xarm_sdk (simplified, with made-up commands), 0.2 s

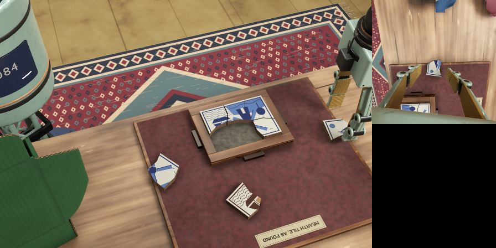R 788 463 71, 0 0 -100, 80 -61 0, 88. Camera 988 -267 900, -43 44 -79, 72 70 0
arm.set_servo_cartesian([787.6, 462.8, 70.6, 179.8, 0.2, 52.7])
arm.set_gripper_position(425)

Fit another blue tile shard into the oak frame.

arm.set_servo_cartesian([787.6, 462.0, 61.9, 179.8, 0.3, 52.7])
arm.set_gripper_position(338)
